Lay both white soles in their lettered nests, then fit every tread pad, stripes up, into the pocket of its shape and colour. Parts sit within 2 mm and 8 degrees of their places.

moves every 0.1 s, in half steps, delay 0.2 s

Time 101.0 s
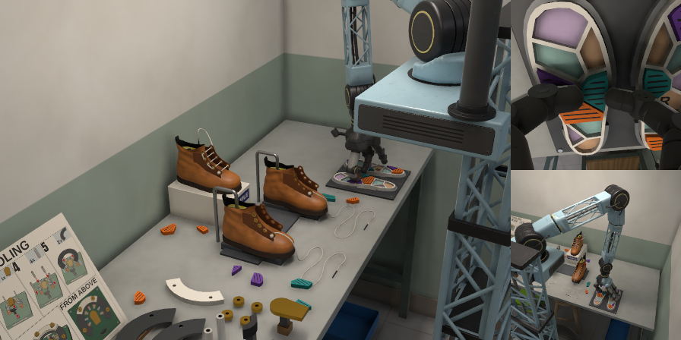C528 R583735679506600501556495583020t500476657i530613667m500519661r470614666e572551685

R500498500t500497501m500502500
R500490500t500493501i500501499m500506500
R499478498t500492501i500506495m500508500r500506496
R494458497500498500500t500495500i500509493r500508494
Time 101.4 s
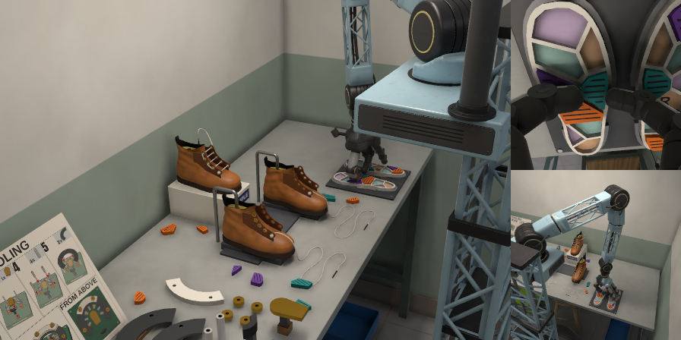C528 R583735679507600501556495583023t500474657i530613667m500520661r470614666e572550685

R481440490t500499500i500509493r500508493
R452426476500492500500t500501500i500507495r500505496
R427416458500484500500r500505496
R407408444499472498500i500502498r500503497
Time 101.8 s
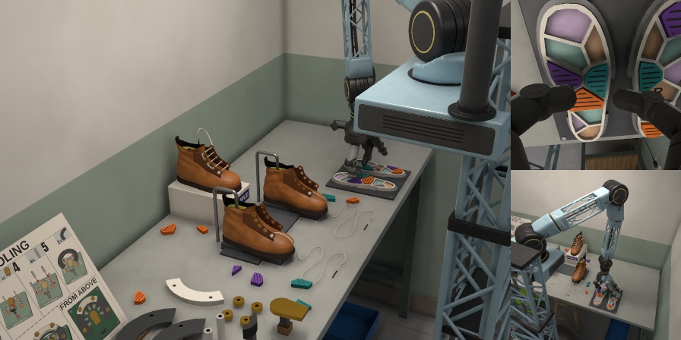C528 R580725677506600501555495583035t500469657i530621660m500527661r470620662e568539679

R402406435499464498500r500504497
R404408430500454500500i500503497
R409412427498444501500
R416418423498434501500
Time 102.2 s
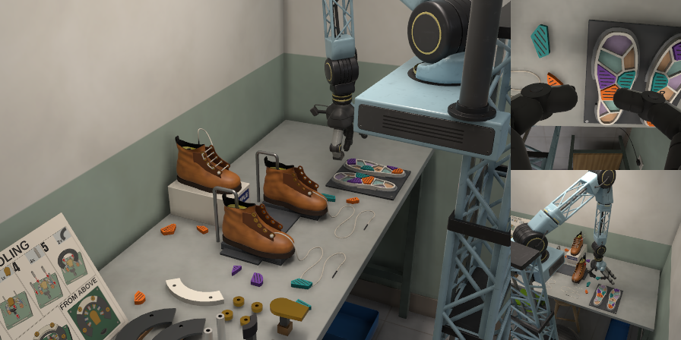C528 R561706666506600503536495593035t500470658i530622660m500528661r470624658e550519658

R422426417500426500500
R427440413500420500500
R433456411498416501500
R442476411498410501500
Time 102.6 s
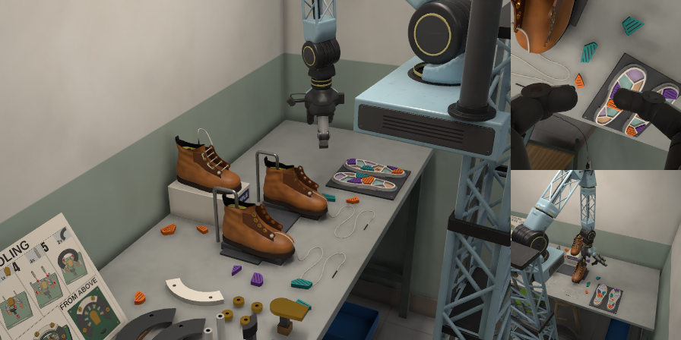C528 R544690649503600506487495599035t500470658i530622659m500528661r470624658e541504633

R447492408498406501500
R451500404498404501500
R459500401498404501500
R466500402498404501500
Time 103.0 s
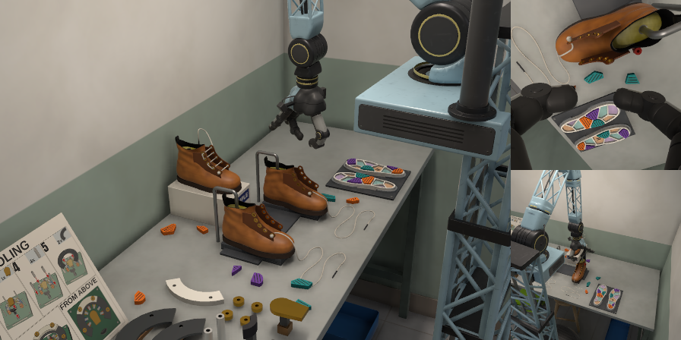C528 R531685630499600506428495570035t500470658i530622659m500528661r470624658e532500616

R472500399498404501500
R475510397497406499500
R478520398497410499500
R487534398497414499500e445536425
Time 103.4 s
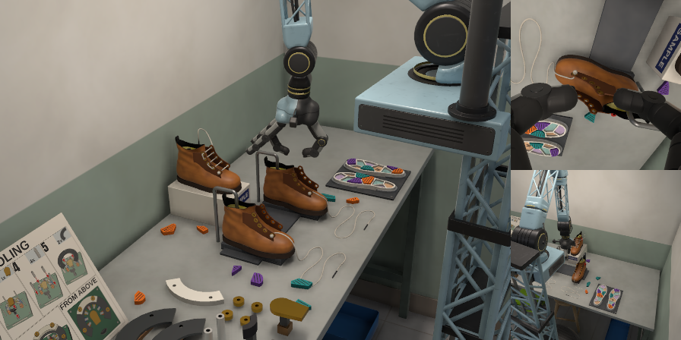C528 R524685609495600503400495506035t500470658i530622659m500528661r470624658e524501599

R494548394497418499500e438550429
R498564389497422499500e430568427
R502574387498428501500e430582422
R503582386498434501500e430592420
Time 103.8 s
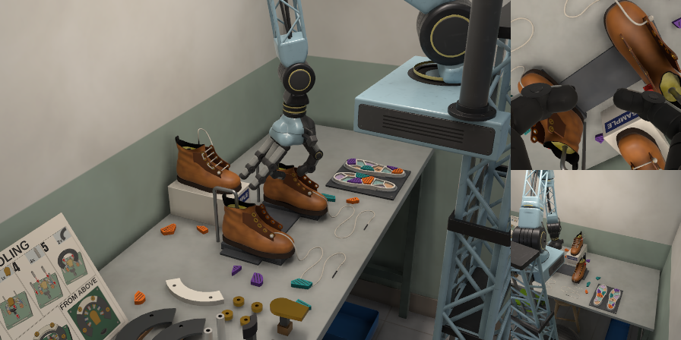C528 R522693587496600498416496446035t500470658i530622659m500528661r470624658e511511582

R508586386500442500500e437600418
R512588386500454500500e444602407
R516590388498464501500e457602389
R517586406498474501500
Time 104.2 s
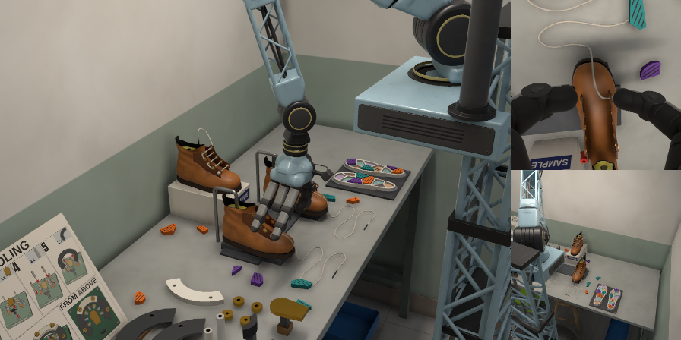C528 R523711563498600497449496414035t500470658i530622659m500528661r470624658e497532562

R515580432498486501500
R509570463498494501500
R504560486
R501544497
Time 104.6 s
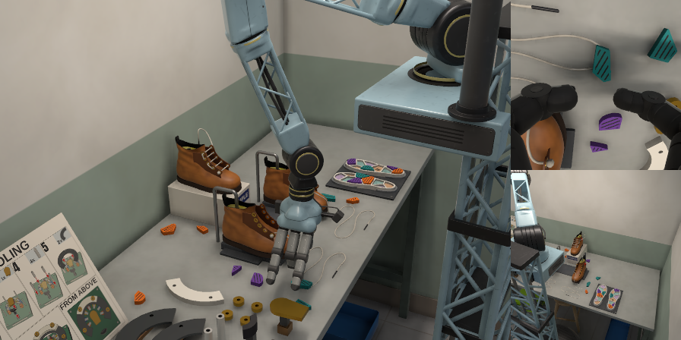C528 R526729545498600496463496407035t500470658i530622659m500528661r470624658e492551544

R500528500
R500514500
hold
hold
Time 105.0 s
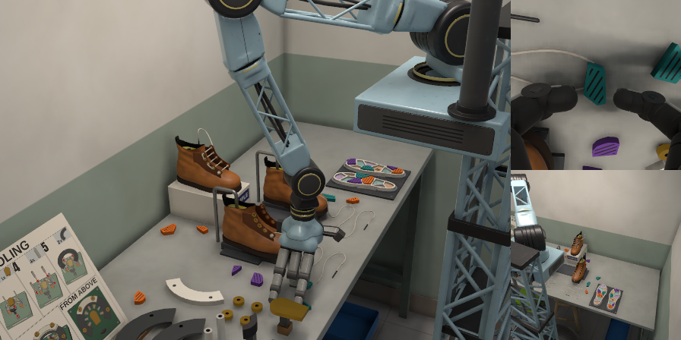C528 R526737544498600496464495407035t500470658i530622659m500528661r470624658e490559543

R501508502t500501500i500502498m500499499
R503516501500498500500t500504500m500495499
R501514502t500505500m500495500
R500508500i500503497m500495500
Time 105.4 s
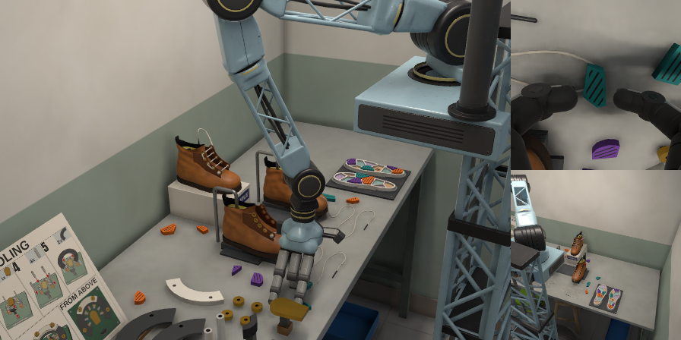C528 R526739545498600496464495407034t500470658i530622660m500527660r470624658e489561543

Rt500503500m500495500
Rt500503500m500495500
Rt500503500m500495500
Rt500504500m500495500
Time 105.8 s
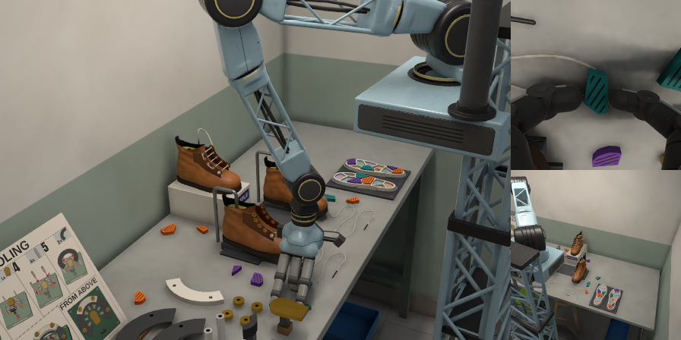C528 R526740545498600496465495407023t500475658i530621660m500521660r470624658e489562543

Rt500504500m500495500
Rt500499500m500499500
Rt500501499i500502498m500496498r500499500
Rt500502498i500498502m500495497r500495504
Ri500495504r500493506
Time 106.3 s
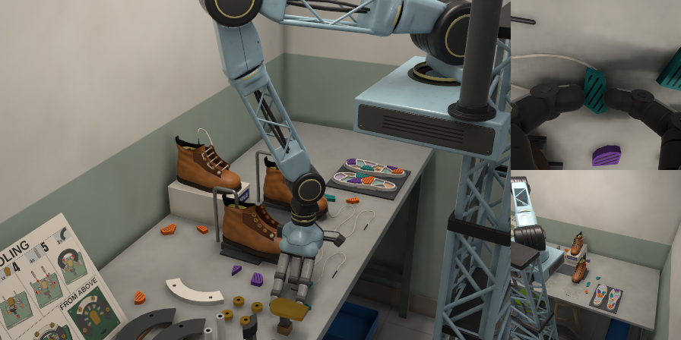C528 R526740545498600496465495407017t500477658i530621660m500517661r470624658e489562543

Rt500504498i500494504m500494497r500494504
Ri500494504r500496503
Ri500494504
R500498500t500503499i500492505m500495498r500494504
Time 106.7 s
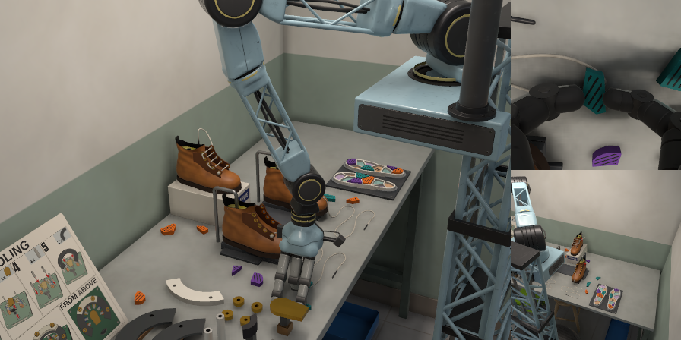C528 R526740545498600496465495407017t500477658i530614665m500517660r470614666e489562543

R500490500r500497502
R500478500m500496498
R498458501
R498442505t500502499i500501499r500501499
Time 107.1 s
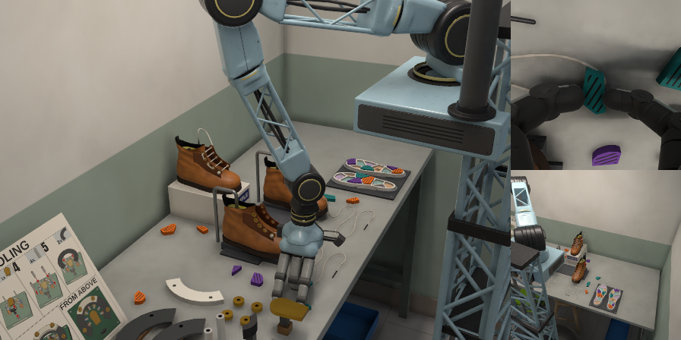C528 R526739545498600496465495407017t500477658i530607670m500517660r470609669e490560543

R497424524500504500500i500503498m500497499r500502499
R494414547499508498500i500504498
R488408577499518498500i500504498r500502499
R487406601500530500500r500505496
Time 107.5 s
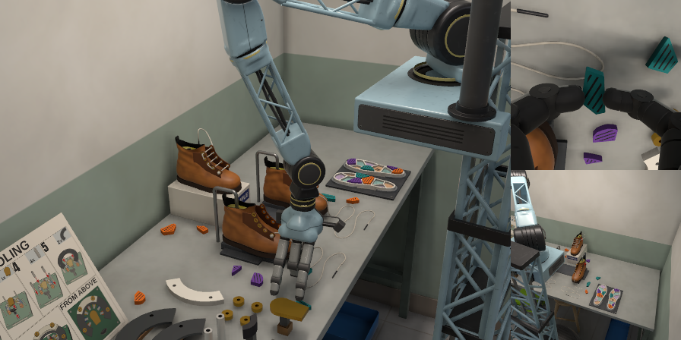C528 R526726548498600496463495407017t500477658i530607670m500517660r470612668e494543550

R488404614500544500500i500502499e549390621
R490404622500556500500i500501499e563390605
R491410624501568497500i500501499r500504497e572398597
R493420623501576497500i500501499e578410599
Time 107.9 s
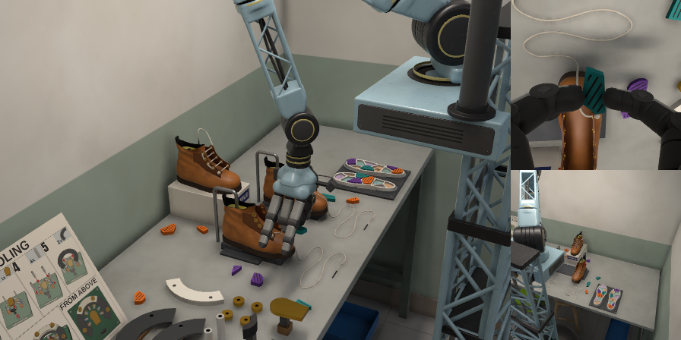C528 R523706568497600496441495419017t500477658i530612667m500517660r470614666e503520574

R497440614502578499500e571432600
R506456602500576500500e562452596
R511470594500578500500e555468591
R511482599500586500500
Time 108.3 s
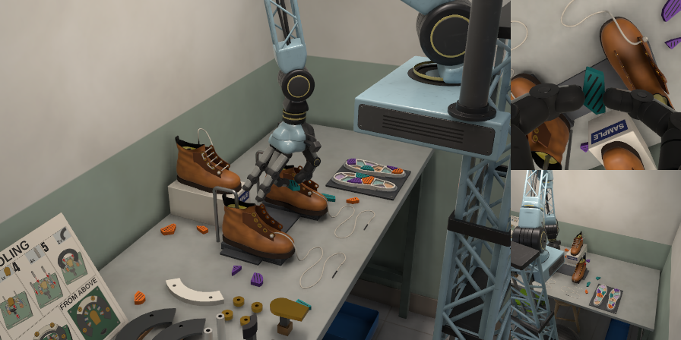C528 R522691593496600498408495461017t500477658i530612667m500517660r470617664e519505595

R512494605500596500500
R517498609500604500500
R521500612502610499500
R527500611502614499500
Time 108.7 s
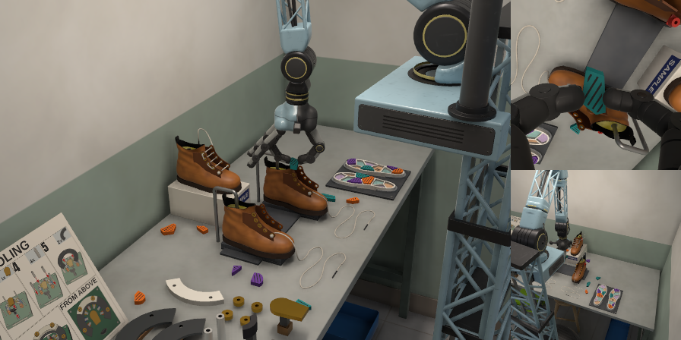C528 R525687614495600501404495526017t500477658i530612667m500517660r470617663e529503615

R531500611500618500500
R538502609501618502500
R544506608501616502500
R546520605502612499500
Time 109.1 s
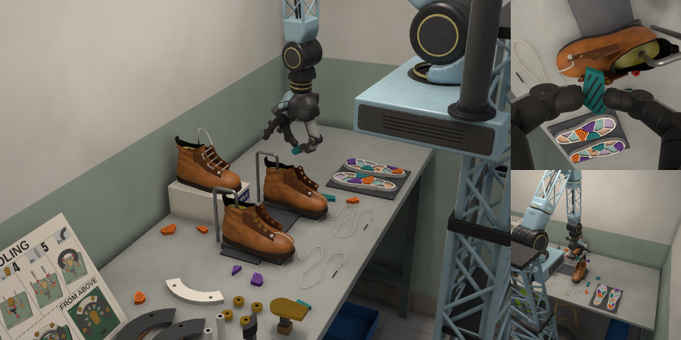C528 R531688637498600504456496590017t500477658i530612667m500517660r470617663e539503631

R552534602502610499500
R558552601502606499500
R565562601500600500500
R571572600500594500500
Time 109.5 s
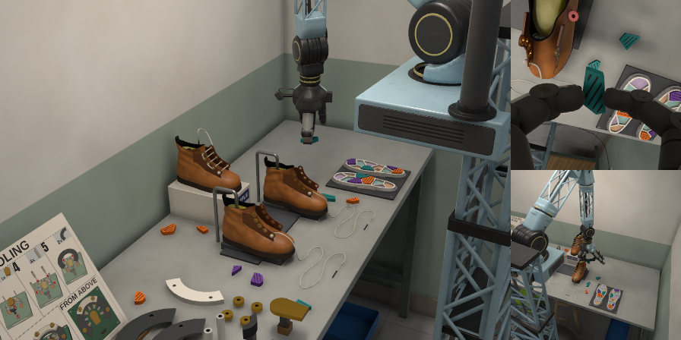C528 R541693659502600504537495593017t500477658i530612667m500517660r470617663e545510645

R576578595502588499500
R582582590503580501500
R589582590503572501500
R598578590501560502500
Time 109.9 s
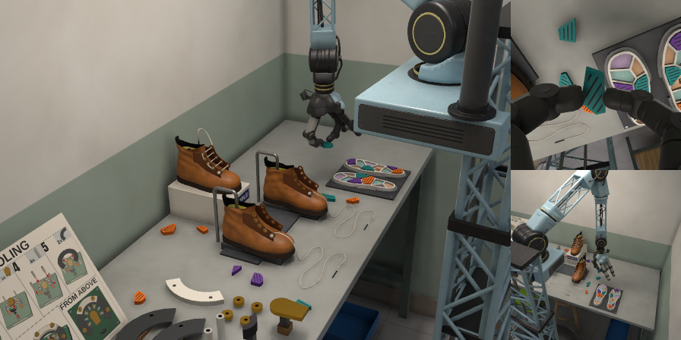C528 R556709679505600501587495548017t500477658i530612667m500517660r470617663e553527665

R598574583500548500500
R593564570502536499500
R579552557502524499500
R555536538503512501500
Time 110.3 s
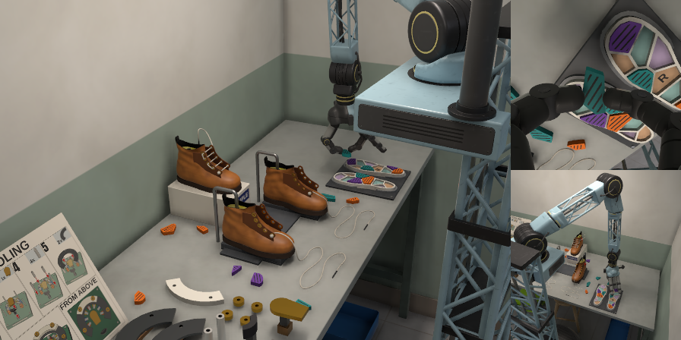C528 R576725697505600499600495508017t500477658i530612667m500517660r470617663e566544680

R529524519
R509510504
hold
hold
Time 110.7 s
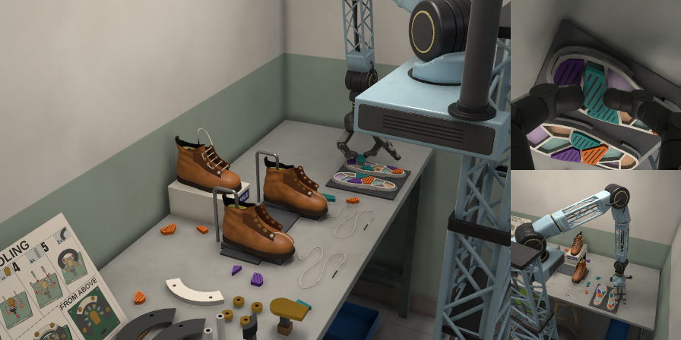C528 R586733704505600499600495500017t500477658i530612667m500517660r470617663e574550685

R500500500
hold
R500506500502500499500
R500510500503500498500
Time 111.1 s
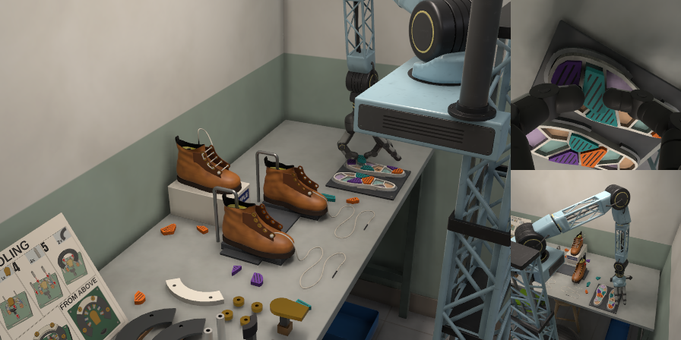C528 R586733704505600500600495500017t500477658i530612667m500517660r470617663e574549685

R499510498
R498508501503500501500
R500508500
R502506499
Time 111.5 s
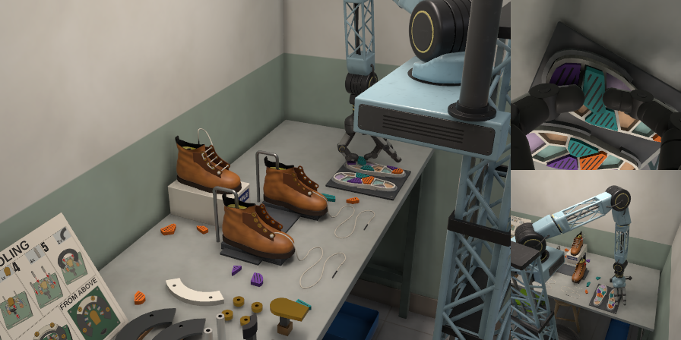C528 R586734704506600501600494500017t500477658i530612667m500517660r470617663e576551686

hold
R497502499
hold
hold
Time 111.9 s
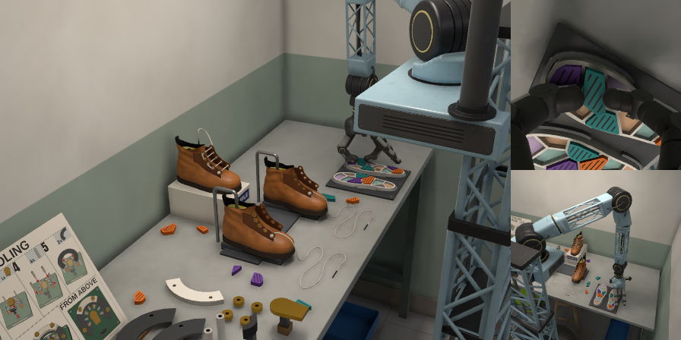C528 R586735704505600502600495500017t500477658i530612667m500517660r470617663e577552687

hold
Rt500501500m500497499
R500502500m500499500
Rt500499500m500501500
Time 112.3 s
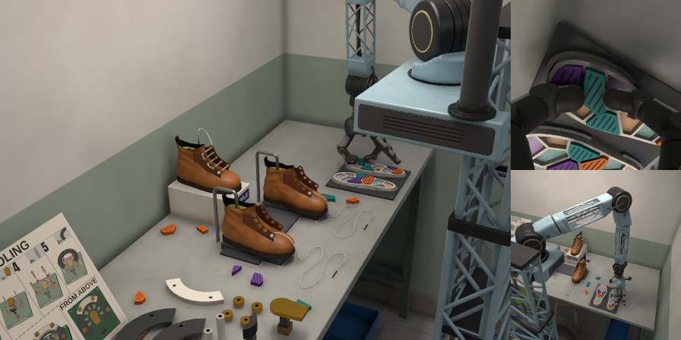C528 R586735704505600502600495500017t500477658i530612667m500517661r470617663e577552687

hold
Rt500498500m500501500
R500498500m500502500
R500492500t500495501m500504500
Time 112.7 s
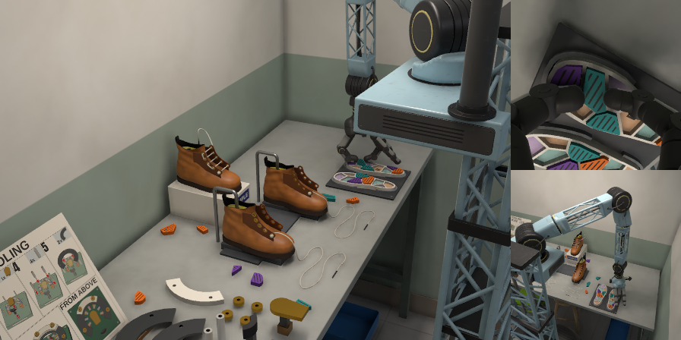C528 R586736704505600502600495500018t500477657i530612667m500518661r470617663e578552687

R499486498t500494501i500504497m500507500r500503498
R498480492499504498500t500497500i500508494m500505499r500505496
R497476481500512500500i500509493r500506495
R489480456500528500500t500501500i500508494
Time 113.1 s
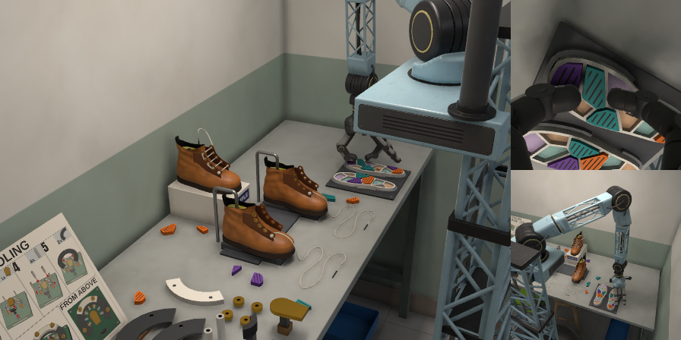C528 R586733703505600502600495499028t500472658i530616664m500524661r470619662e576549686

R486488430500544500500i500505496r500503497
R477494410498556501500i500503497r500502498
R474498400498562501500
R477504396498562501500i500501499r500504497
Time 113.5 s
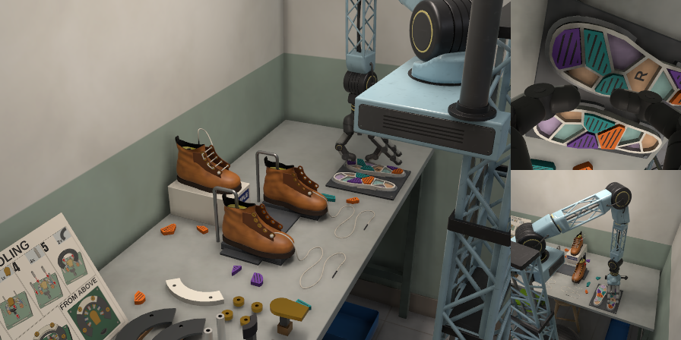C528 R583730690506600500595495470028t500473658i530624658m500524660r470622659e582545686

R479506400498560501500i500503497
R477510401498562501500i500503497r500502498
R473518394499566503500i500504496
R473524394499564503500i500503497
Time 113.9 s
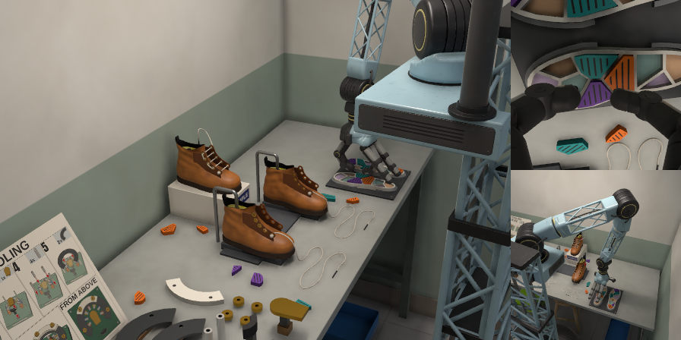C528 R578731669505600497573494431028t500473658i530621660m500524660r470625657e604552691

R476526403499560503500i500503497
R479526425499546503500
R488522454499528503500
R496514477499514503500i500503497
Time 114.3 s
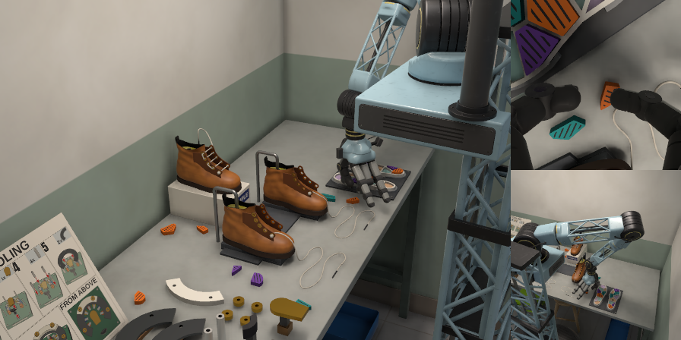C528 R572736649503600495538495408028t500473658i530619662m500524660r470625657e623573695

hold
R499502498500500500500i500503497
Ri500507494
R500500500
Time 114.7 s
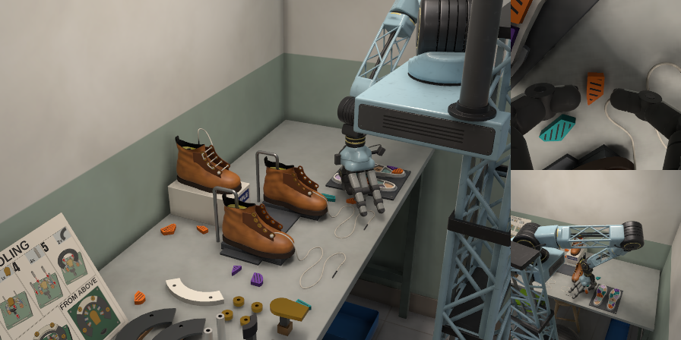C528 R572738646502600495532495405028t500473658i530618663m500524660r470625657e626578695

R500502500t500503500m500497500
R500510500t500505500i500503497m500495500
R500516500
R500512500t500504500m500495500
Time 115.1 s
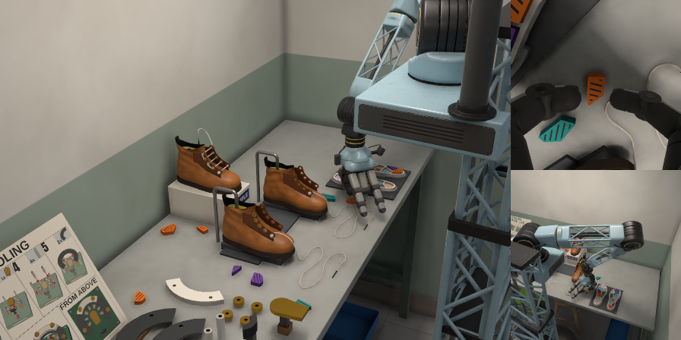C528 R572739646502600495532495406024t500475658i530624657m500522660r470625657e626578695

R500506500t500503500m500495500
Rt500503500m500495500
Rt500504500m500495500
Rt500504500m500501500
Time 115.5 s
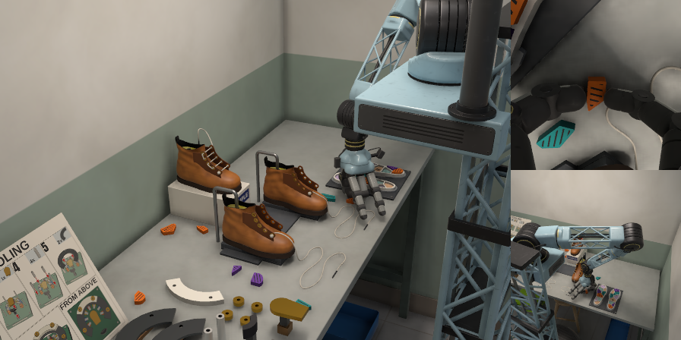C528 R572740646502600495532495406014t500479658i530625657m500517660r470625657e626580695

Rt500500499m500499500
Rt500501498i500497502m500496498r500497502
Rt500501498i500493506m500494497r500493506
Ri500493506r500493506
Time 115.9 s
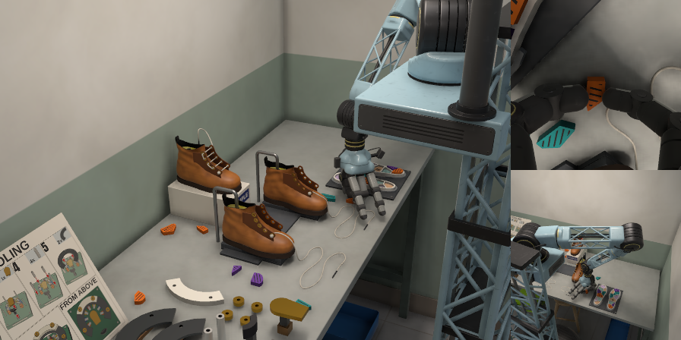C528 R572740646502600495532495406012t500480658i530624657m500516660r470624658e626580695

Rt500502499i500492506m500495498r500492506
Ri500492506r500492506
Ri500492506r500492506
Ri500492505r500492505
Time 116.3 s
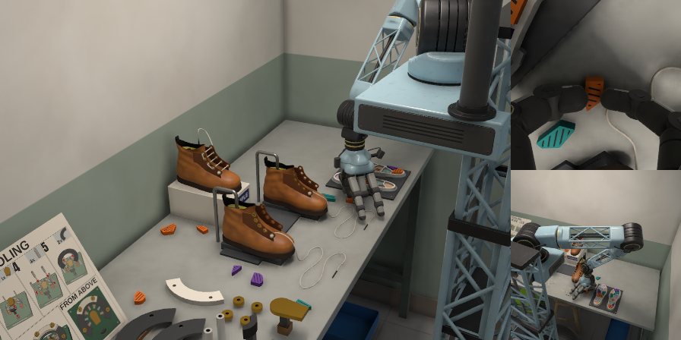C528 R572740646502600495532495406011t500480657i530615665m500514659r470615665e626580695

Ri500492505r500492505
R501494502i500493504m500496498
R501478511500504500500m500497499r500496502
R500462530500514500500i500499500r500499500
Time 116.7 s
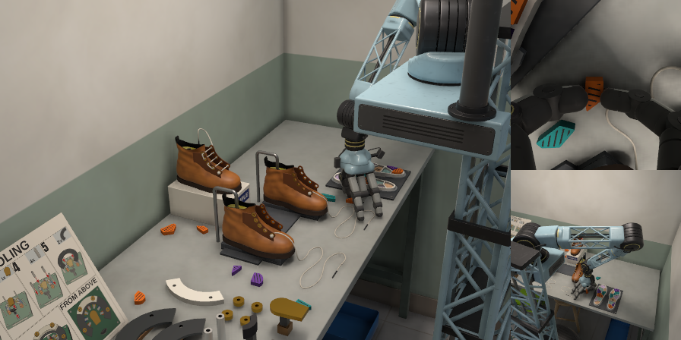C528 R572740646502600495532495406011t500480658i530606671m500514660r470606671e626580695

R503448560500528500500t500501499i500502499r500502499
R504450589500540500500i500504498r500504498
R505466612500548500500i500505497r500505498
R505488616498550501500t500501500i500504498m500498499r500503498
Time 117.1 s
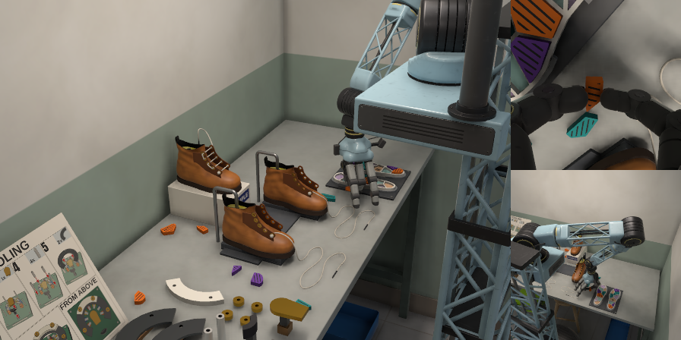C528 R572731658501600495515495401011t500480658i530606670m500514660r470607670e630566693

R504508607500548500500i500503498r500503498
R504518582500538500500t500502500i500503498
R502518549500522500500r500502498
R501510522501510502500r500502499e512514500
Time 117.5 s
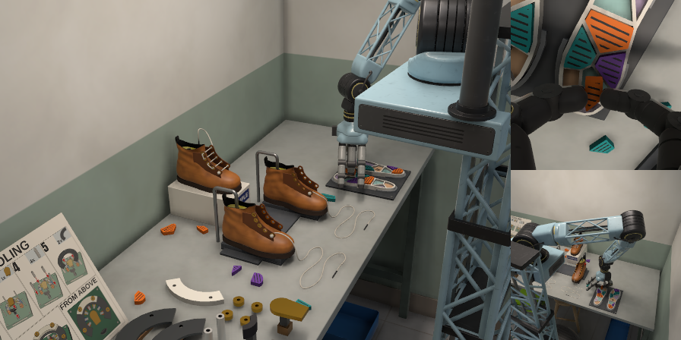C528 R573731680500600494481494402011t500480658i530610668m500514660r470610668e632562691

R501504506i500501499m500497499e509510500
R501500502502500499500r500501499e504504500
R500500500e500502500
hold
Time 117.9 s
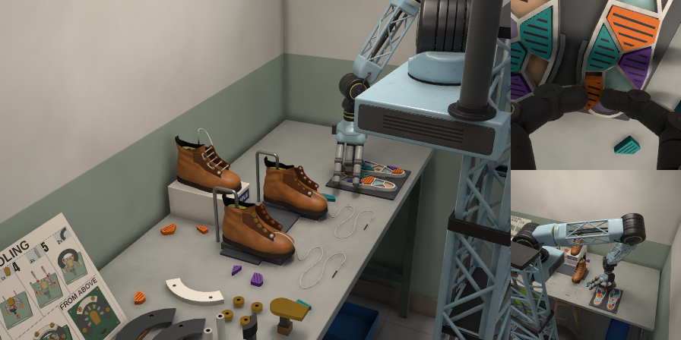C528 R573732683499600494477494403011t500480658i530612667m500514660r470612667e634564691

R499502498501498497500
R499506498500496491500
R497510499499496489500
R497510499
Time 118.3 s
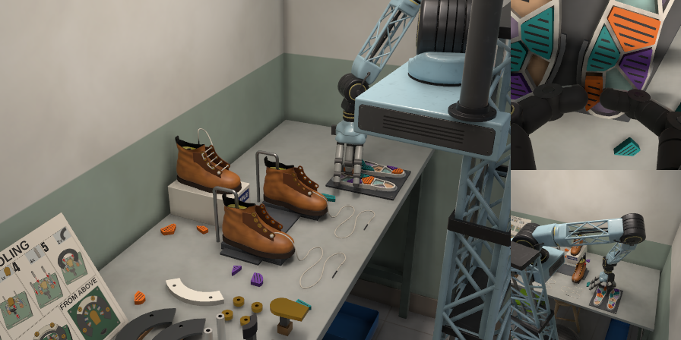C528 R573733683502600495478495403011t500480658i530612667m500514660r470612666e631564692

R500508500501500497500
R503508501
R500508500
R497508499
